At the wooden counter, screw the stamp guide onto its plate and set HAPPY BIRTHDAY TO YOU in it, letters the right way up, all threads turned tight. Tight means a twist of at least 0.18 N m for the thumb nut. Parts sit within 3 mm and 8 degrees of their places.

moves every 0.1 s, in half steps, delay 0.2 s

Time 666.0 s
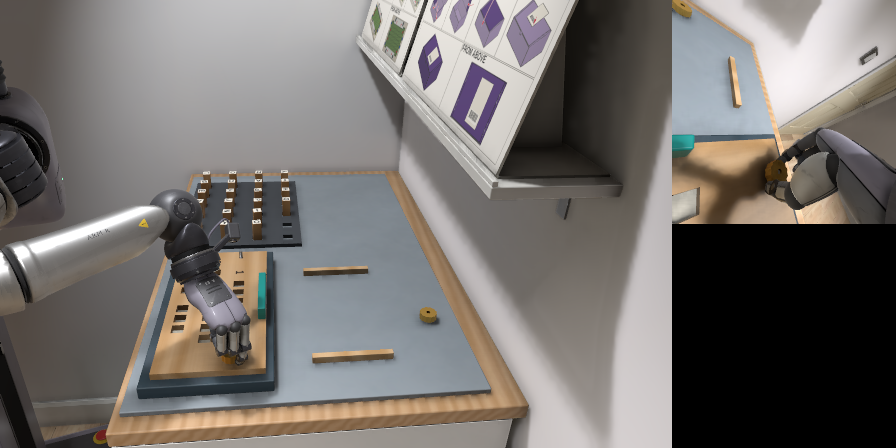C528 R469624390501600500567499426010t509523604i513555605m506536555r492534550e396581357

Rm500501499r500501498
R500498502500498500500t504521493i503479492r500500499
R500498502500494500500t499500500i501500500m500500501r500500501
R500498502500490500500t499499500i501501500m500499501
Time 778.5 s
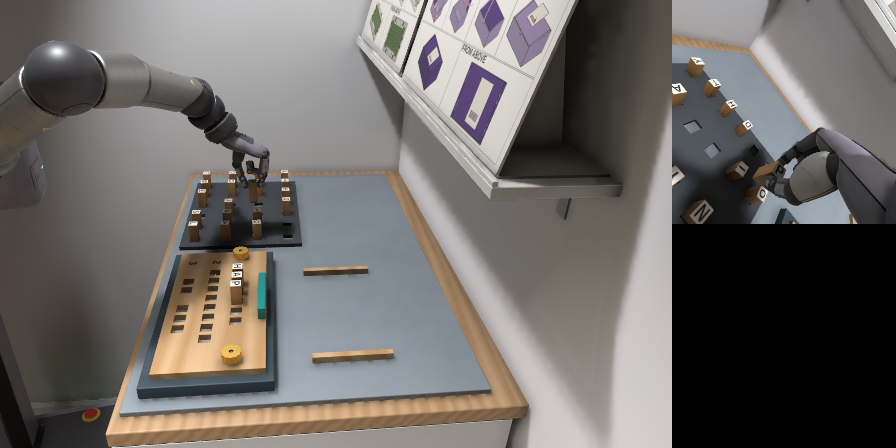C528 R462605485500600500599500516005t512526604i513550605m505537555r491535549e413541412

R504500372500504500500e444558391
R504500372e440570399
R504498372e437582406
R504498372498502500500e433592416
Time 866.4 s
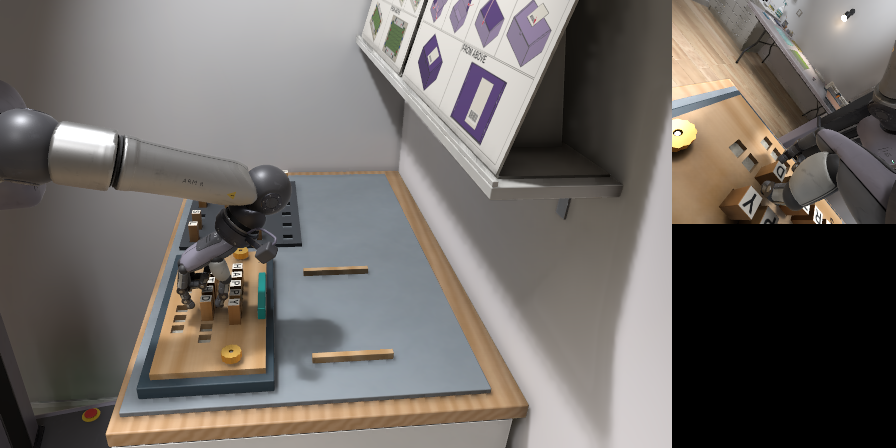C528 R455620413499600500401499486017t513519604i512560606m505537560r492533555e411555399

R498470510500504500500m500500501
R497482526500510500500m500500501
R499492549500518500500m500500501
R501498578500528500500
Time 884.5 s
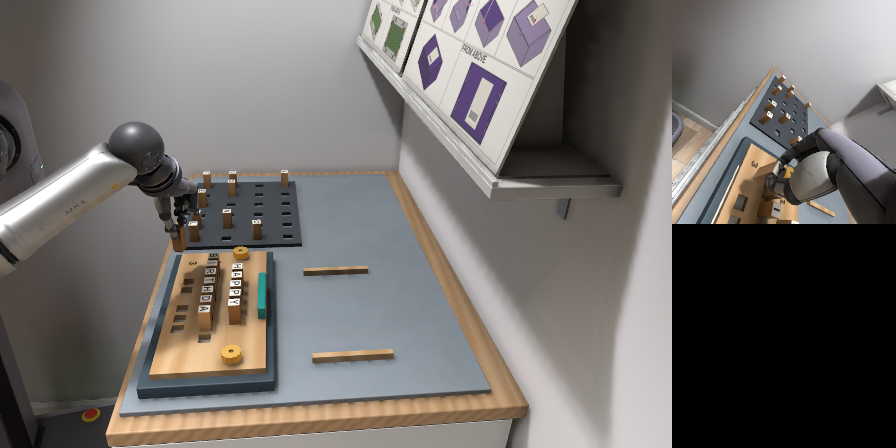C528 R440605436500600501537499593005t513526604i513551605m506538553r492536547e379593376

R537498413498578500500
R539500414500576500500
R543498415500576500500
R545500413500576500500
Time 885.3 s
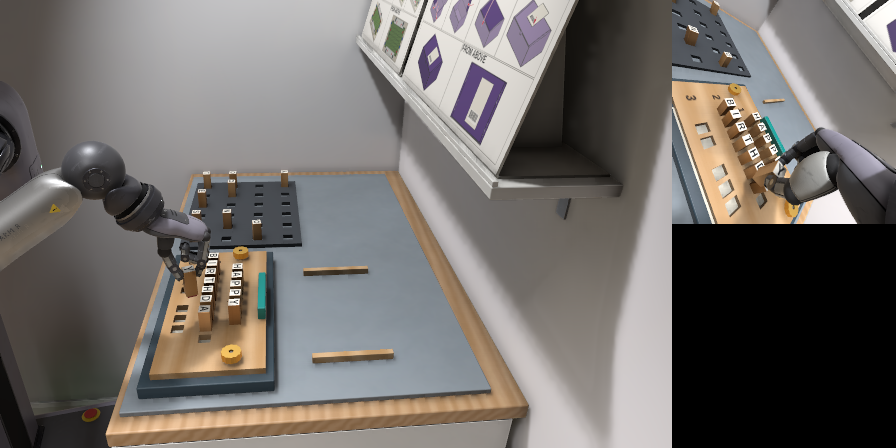C528 R453605407500600501594500533005t513526604i513551605m506538553r492536547e370596375

R512524480500520500500
R503542493e489520504
R500548500
R500542502
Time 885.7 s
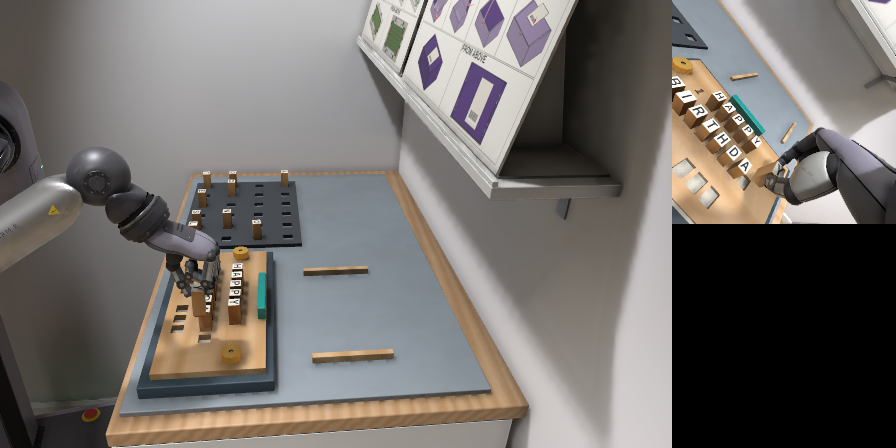C528 R457609400500600500599500512005t513526604i513551605m506538553r492536547e370596375

R500526502498500500500
hold
hold
hold
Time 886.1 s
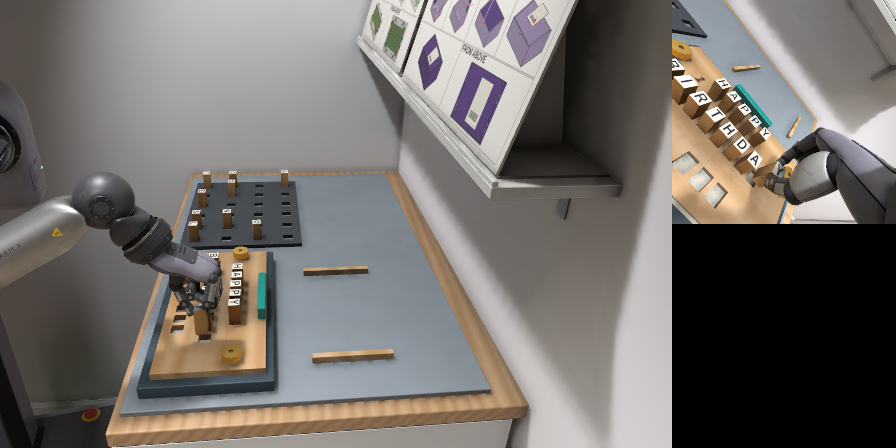C528 R457614400500600500599500512005t513526604i513551605m506538553r492536547e368599375

hold
hold
hold
R501500504
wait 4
R500500502500500498500
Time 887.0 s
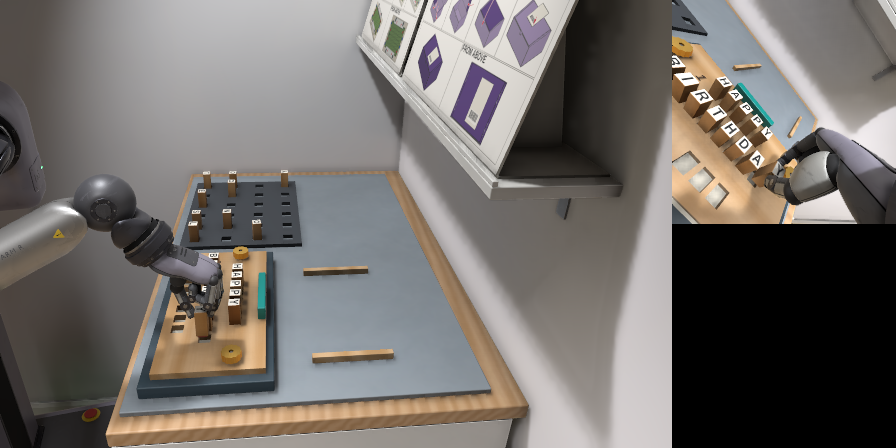C528 R457615400500600500599500512005t513526604i513551605m506538553r492536547e368599375

R501504504
R501508504501502496500
R499512504
R500514502
R500514502
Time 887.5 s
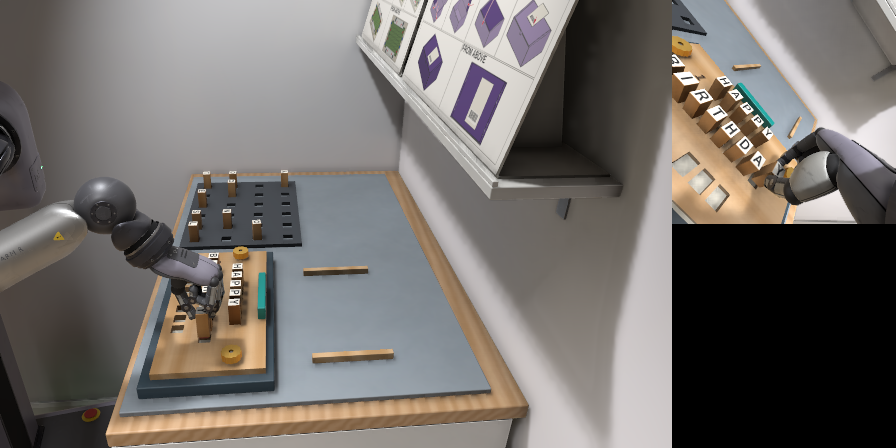C528 R457616401502600500599498511005t513526604i513551605m506538553r492536547e367600376

R500512500
R500512502
R500510502
hold
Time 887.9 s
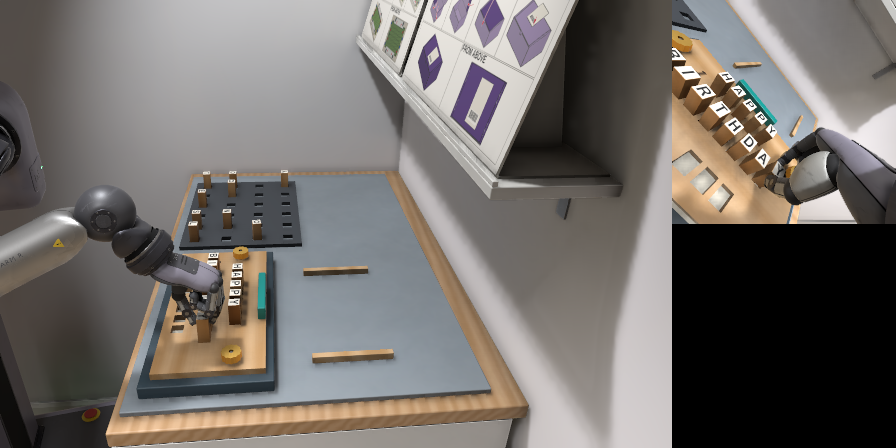C528 R457619400502600500599498511005t513526604i513551605m506538553r492536547e367600376

hold
hold
R500498502t500508498i501492498
Rt500501500i500499500
Rt500499500i500501500
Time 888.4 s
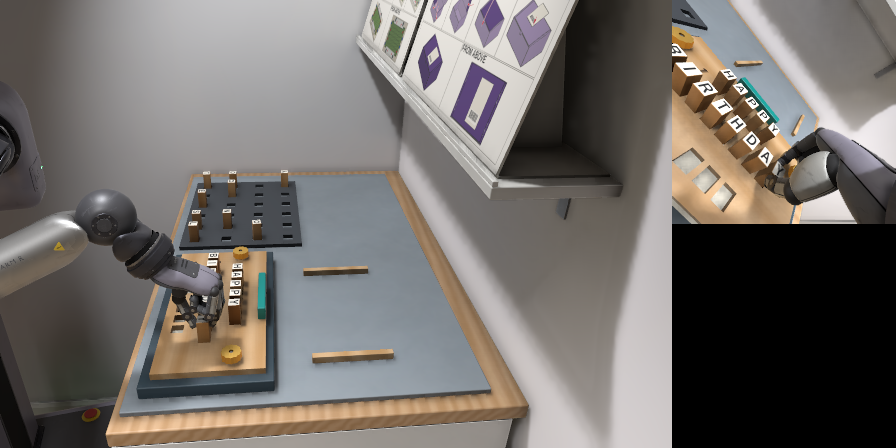C528 R457619401502600500599498511006t513526604i513551605m506538553r492536547e366601376

Rt500498500i500502500
Rt500497500i500503500
Rt500494500i500506500m500500501r500500501
Rt500495500i500506500m500499504r500499504
Rt500497500m500500505r500498505
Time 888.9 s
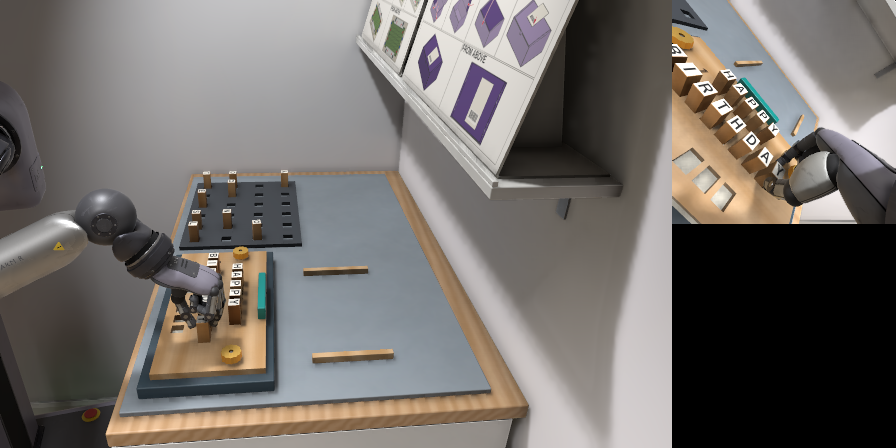C528 R457619401502600500599498511012t512522605i513555606m506538553r492536548e366601376

Rm500500505r500499505
Rm499500505r500500504
Rr500500503
hold
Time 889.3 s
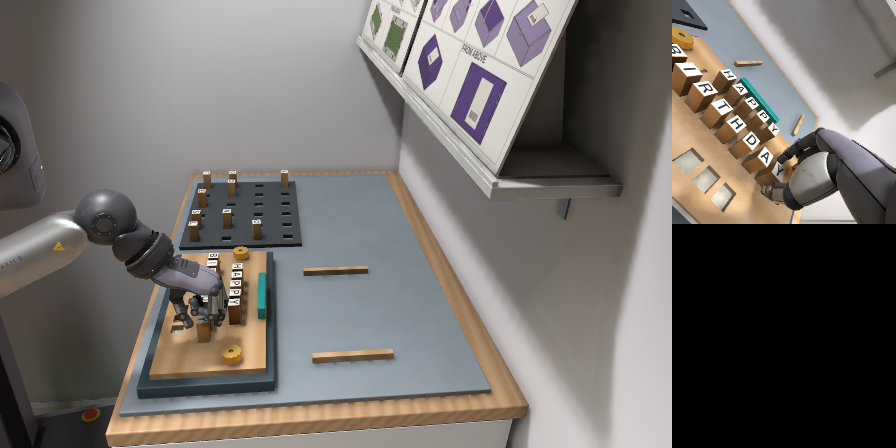C528 R457619401502600500599498511017t512519604i513559606m506537559r492534553e366601376

R500492502m500500501
R500478502m500500501
R500468502
R499468504
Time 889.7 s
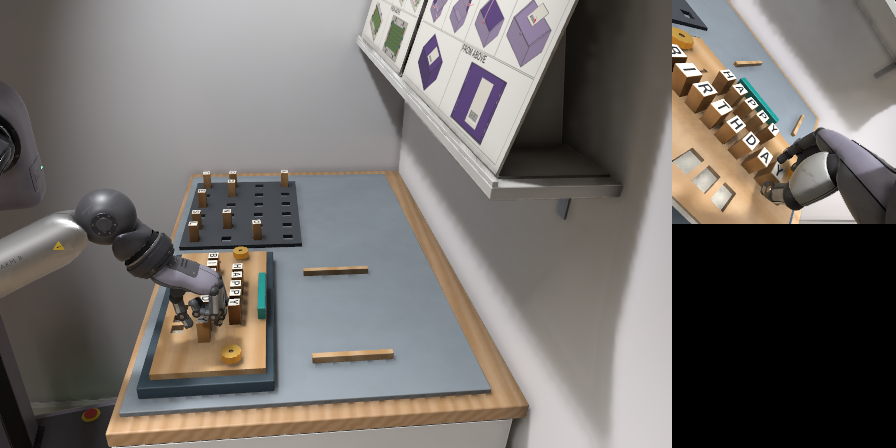C528 R457617401502600500599498511017t512519604i513560606m505537562r492534555e367600376

R497476514
R492488533
R486494560500498502500
R481498590e516490499
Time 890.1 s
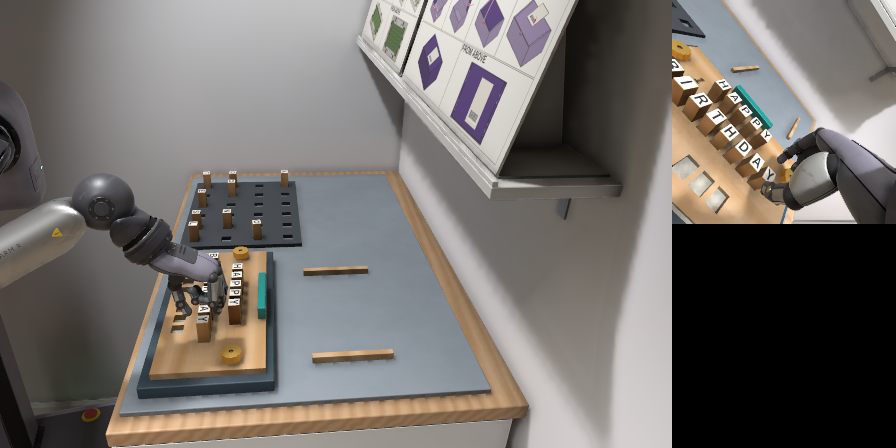C528 R457614402502600500599498511017t512519604i513560606m505537562r492534555e368599375

R476498614498496500500
R473498627
R470500633500496500500
R470500633
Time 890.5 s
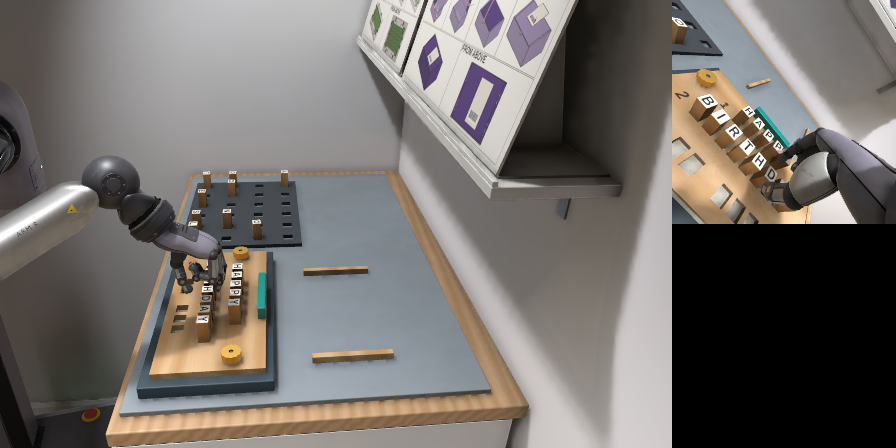C528 R453614419502600499599498513017t512519604i513560606m505537562r492534555e372595375

R470500633502496500500
R470498633
R470498635502496500500
R470500633
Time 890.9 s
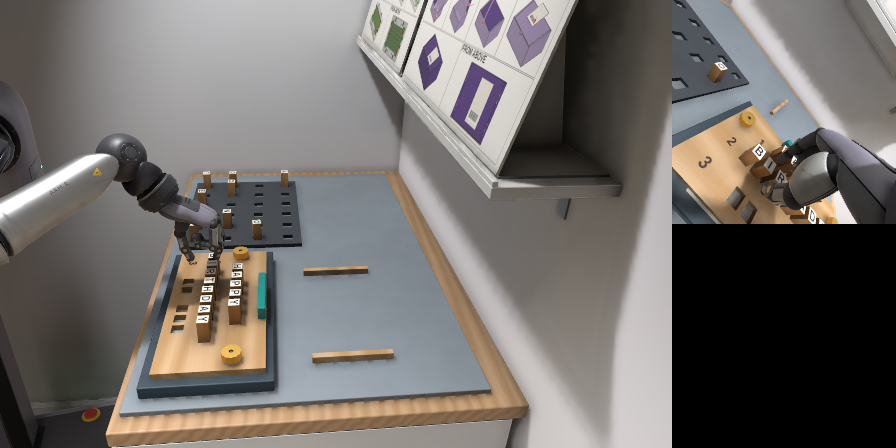C528 R448614442502600499599498515017t512519604i513560606m505537562r492534555e384581376

R470500633500498502500
R470500633500498502500
R470500635
R468500636502496500500
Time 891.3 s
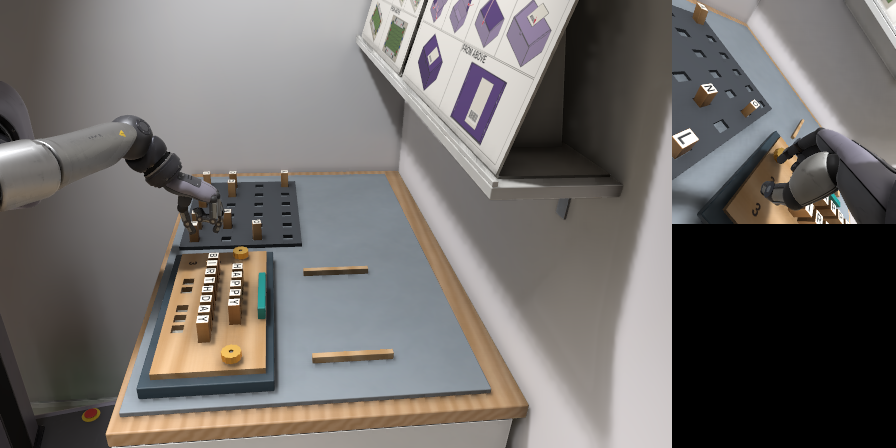C528 R444614464501600499599499516017t512519604i513560606m505537562r492534555e401557388

R468500634502496500500e571436638
R468498634502496500500e561454640
R468500634502496500500e548466642
R468500634502496500500e536476641
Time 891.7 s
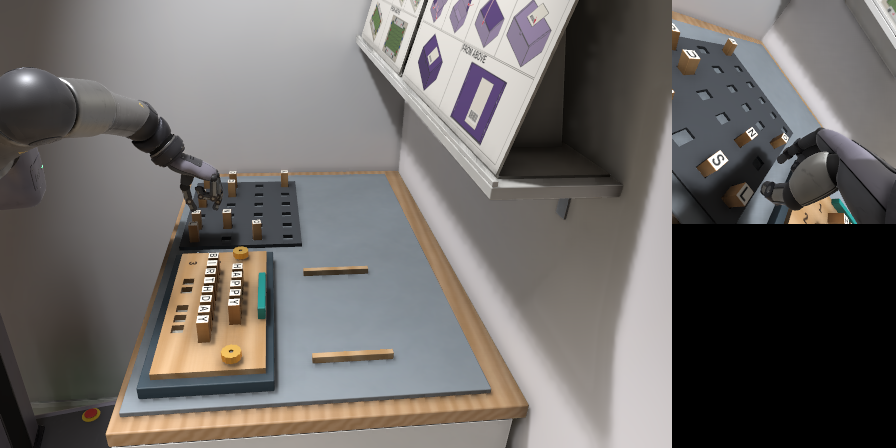C528 R439614487501600499598499518017t512519604i513560606m505537562r492534555e415543412

R468500634e526484639
R468498634500496500500e517494636
R468498634
R468498632502496500500
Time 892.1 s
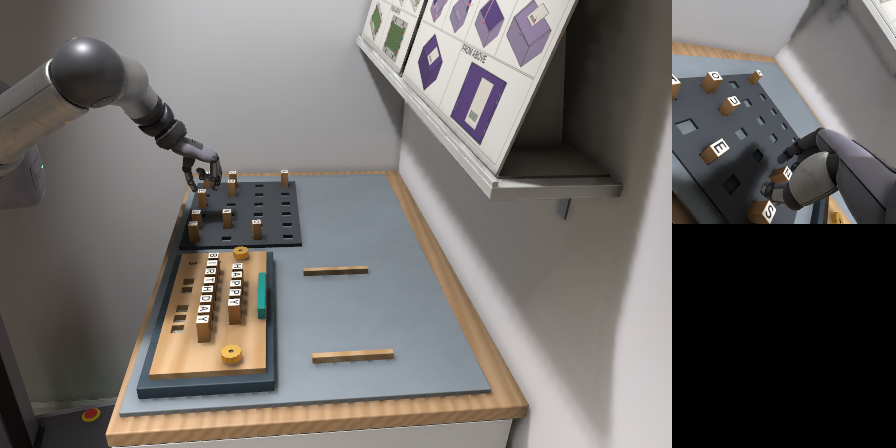C528 R433614513501600499598499520017t512519604i513560606m505537562r492534555e420540436

R469498630502496500500
R469500626e486520615
R472500615e482524602
R478500592502498500500
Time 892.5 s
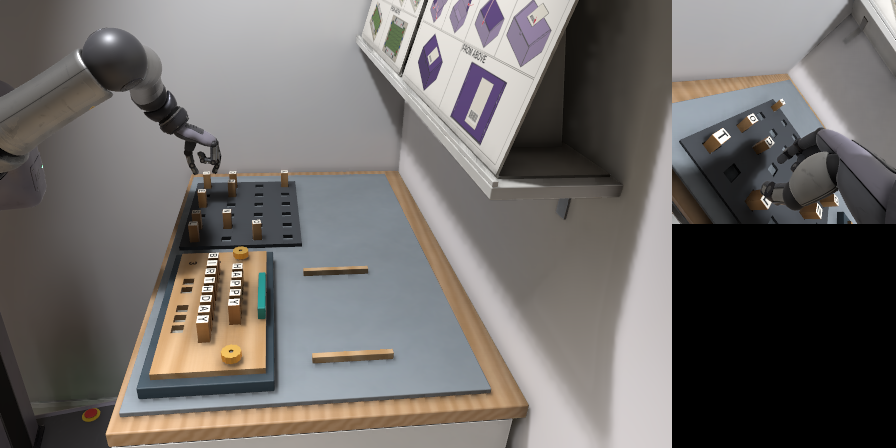C528 R429614533500600500598500522017t512519604i513560606m505537562r492534555e418541458

R484502562
R492508533
R495520513500498500500
R500540502
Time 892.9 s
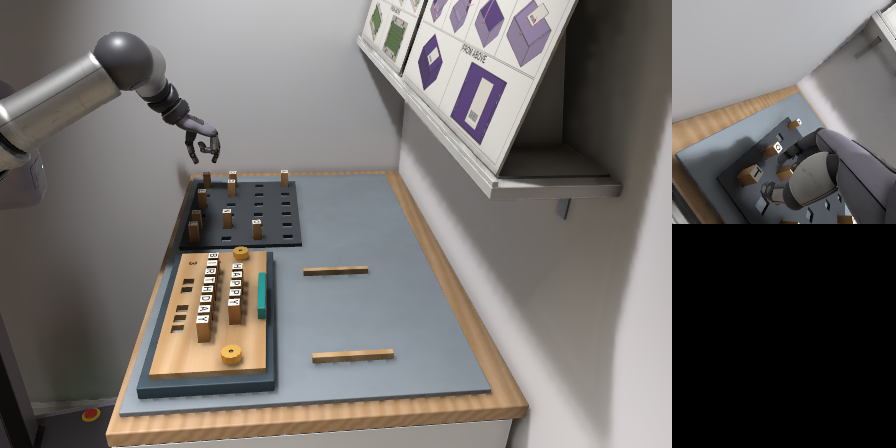C528 R425615546500600500597500522017t512519604i513560606m505537562r492534555e416544470

R500552500
R498550500e508526512
R498536500
R498520498
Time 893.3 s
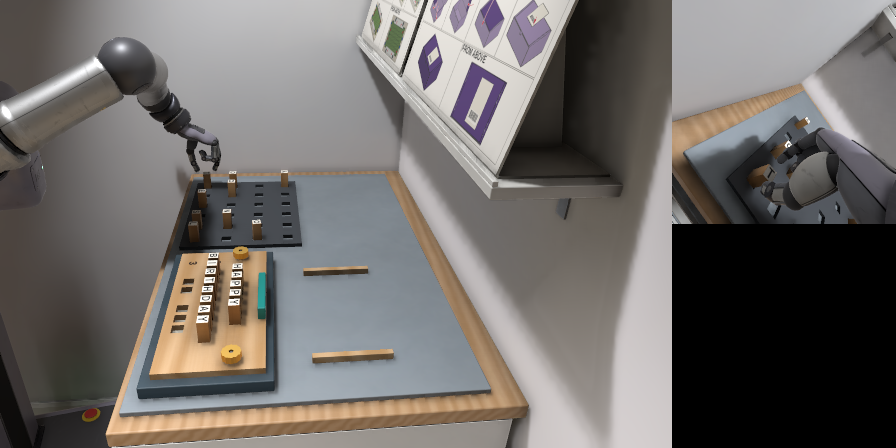C528 R426623546500600500597500523017t512519604i513560606m505537562r492534555e416548472

hold
hold
hold
hold
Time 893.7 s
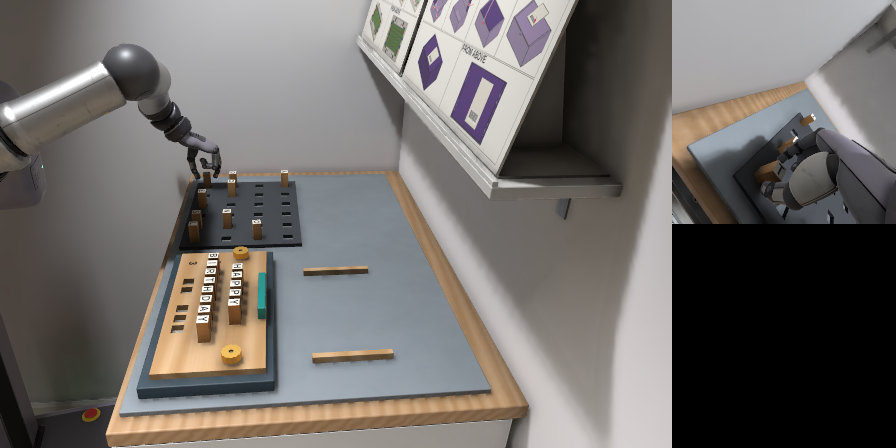C528 R426625546500600500597500523017t512519604i513559606m505537562r492534555e417549472

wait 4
R500500500500498500500t500505500i499494500
R500500500500494500500
Rt500505500i500494500
Rt500504500i501493500
Rt500504500i501493500
Rt500504500
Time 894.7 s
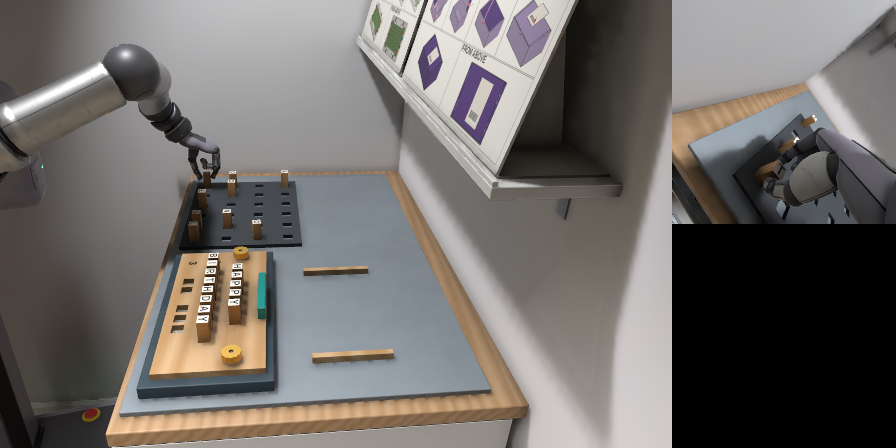C528 R426625546500600500597500526008t513524605i513553606m505537562r492534555e417549472

Rt501505499i501494498
R498496500t501510497i502489496m500500498r500500498
R498482500t501515495i502485494m500500497
R500460498r500500497
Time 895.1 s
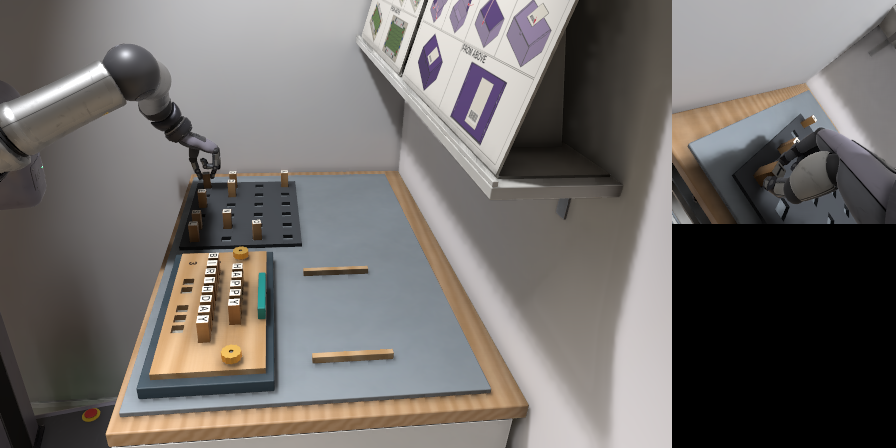C528 R426624546500600500597500526006t513525605i513550606m505537561r492534554e417549472

R504436491t501516495i503485494m500500497
R508422477r500500498e500464459
R517434456500502500500m500500497r500500498e507468442
R527458434e514476429
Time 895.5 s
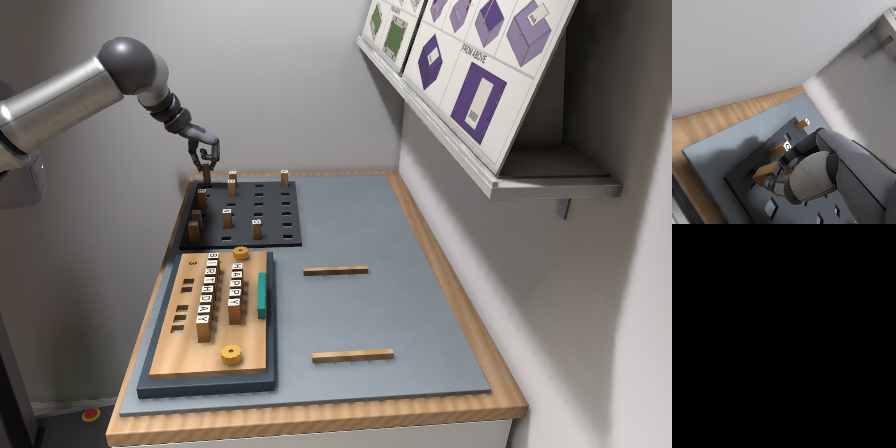C528 R427614544500600500597500526005t512526605i514550606m505537558r492534551e417544468

R536482417500504500500m500500498r500500498e516482418
R541494406500504500500t503515495m500500498r500500498e516488409
R539498402500504500500e514494405
R538498397500504500500m500500498r500501498e509496400
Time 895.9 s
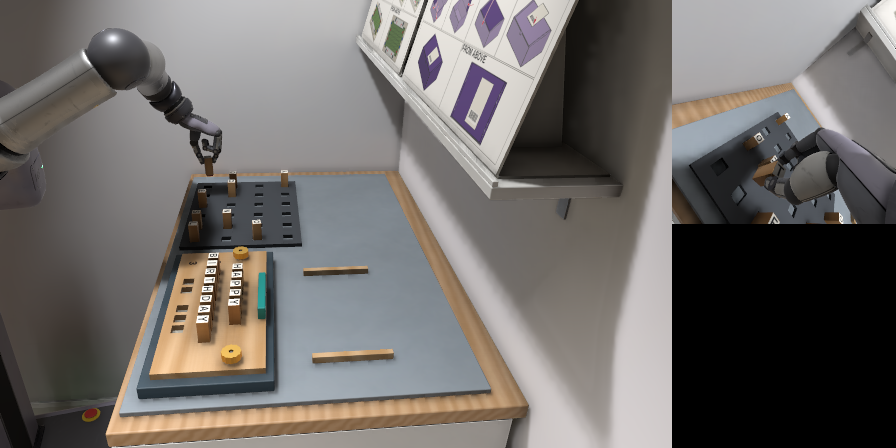C528 R433611529500600500597500523005t512526604i514550606m505537555r492534549e419541455

R534498397500504500500e503498399
R531500394498506500500e498500396
R527500391e490506392
R523498390498504500500t503516495m500501499r500501499e485510389
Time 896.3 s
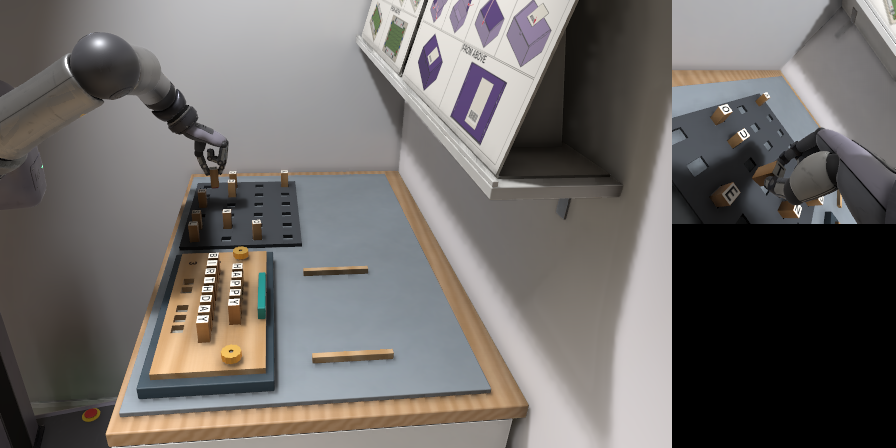C528 R438611514500600501598500521005t512526604i514550606m505537554r492535548e420540437

R520500388500504500500
R516498385500506500500
R513500382
R509498381498504500500
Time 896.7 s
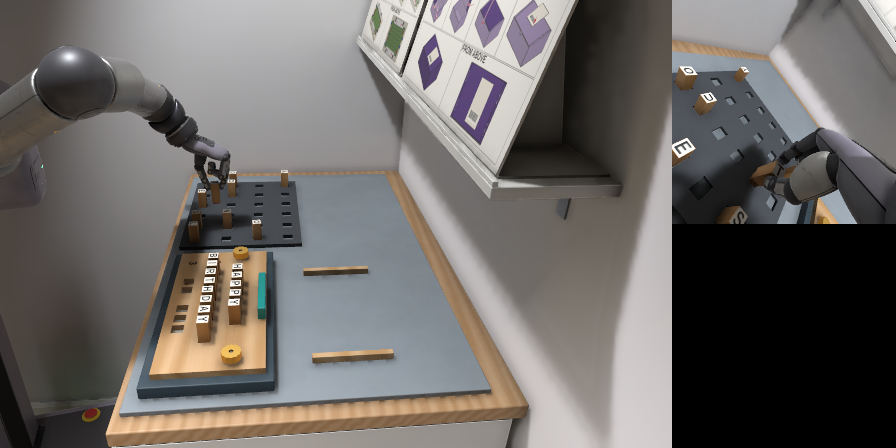C528 R443610491500600501598500518006t513526604i514550606m505538553r492536547e417542417

R505498379498504500500e439556374
R502498376498504500500
R498500373500506500500
R496500371t504516495
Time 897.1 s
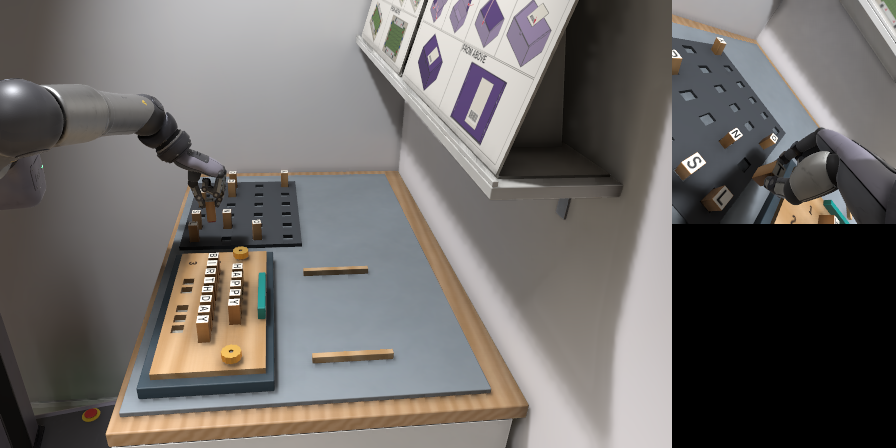C528 R444610470500600500599500516006t513526604i514550606m505538553r492536547e406551395

R493500370500504500500
R490502374498504502500
R489508386498504502500
R492516405
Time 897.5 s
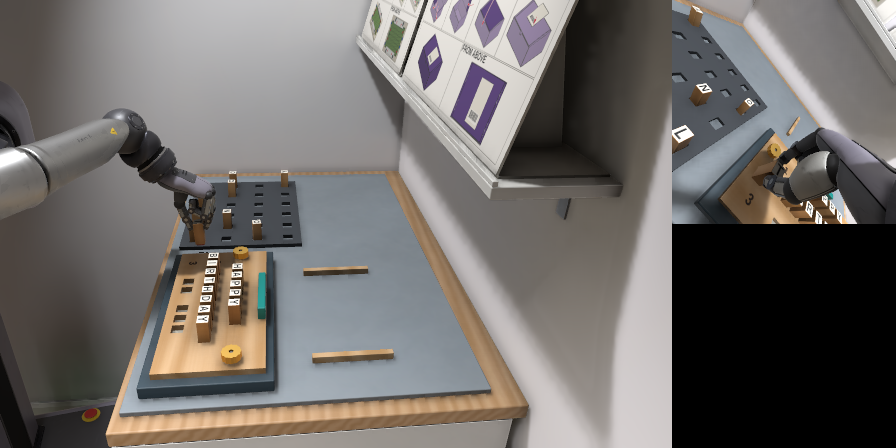C528 R443610450500600501599499514006t514525605i514550606m505538553r492536547e389574378

R494522434498504500500
R495524460
R497516483
R499508496
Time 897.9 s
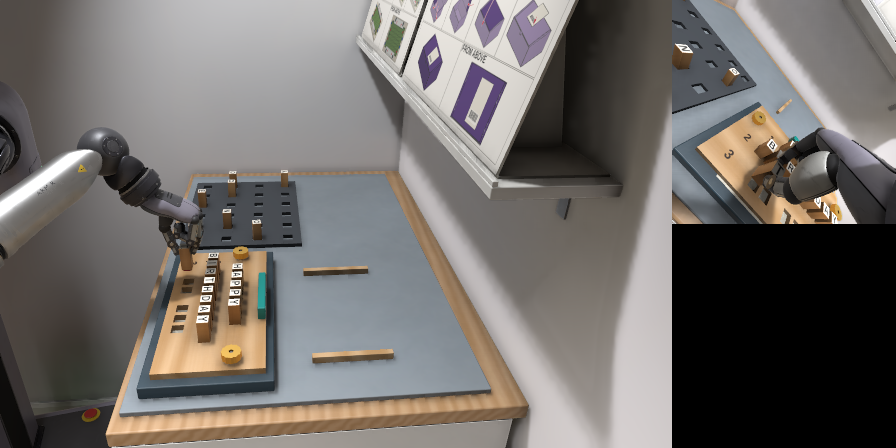C528 R442614436500600500599500512006t514525605i514550606m505538553r492536547e376592375

hold
hold
hold
hold
hold
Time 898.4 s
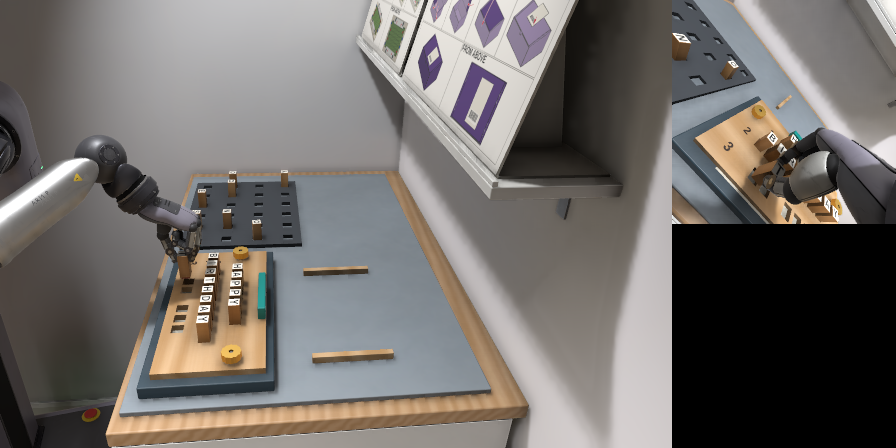C528 R442615436500600500599500512006t514525605i514550606m505538553r492536547e375593375

R501500504
hold
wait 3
R504502501500498502500
R504508501497494504500
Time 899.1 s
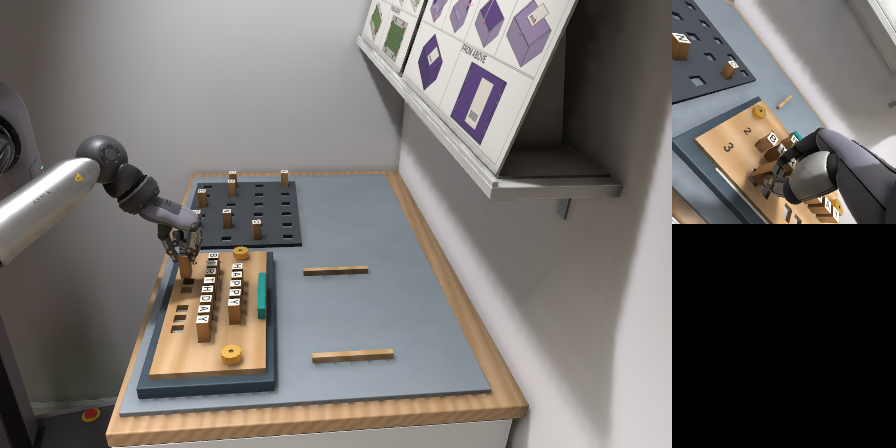C528 R442615436500600500599500512006t514525605i514550606m505538553r492536547e376593375

R504512501
R502512502
R502512502
R500512502
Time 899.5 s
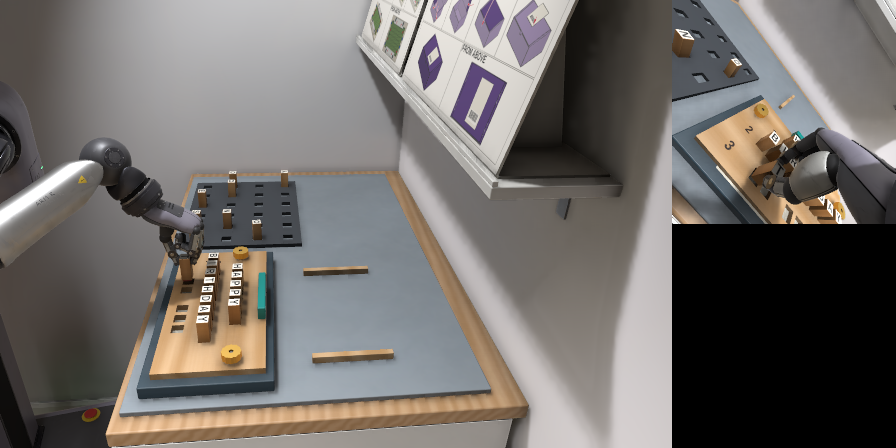C528 R442617436499600499599501514006t514525605i514550606m505538553r492536547e376592375

R500514502
R500514502
R500510502
hold
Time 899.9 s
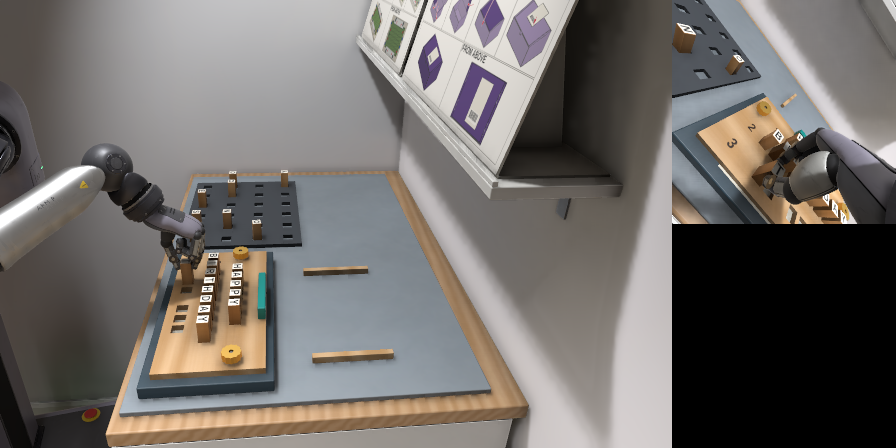C528 R443619436499600499599502514006t514525605i514550606m505538553r492536547e375593375

hold
hold
Rt501511497i500491497
Rt500502499i500498499
Rt500499500i500501500
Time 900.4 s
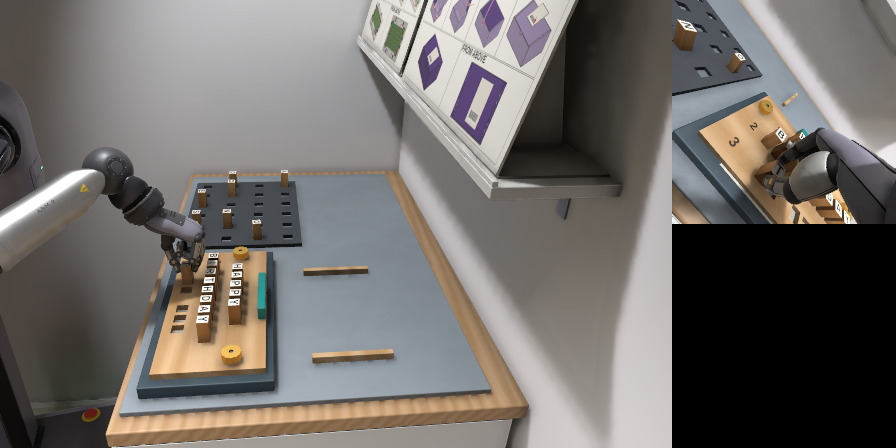C528 R442620436499600499599502514006t514525605i514550606m505538553r492536547e375593375

Rt500497500i501502500
Rt500497500i500503500
Rt500495500i500506500m500500501r500500501
Rt499495500i499507500m500499504r500499504
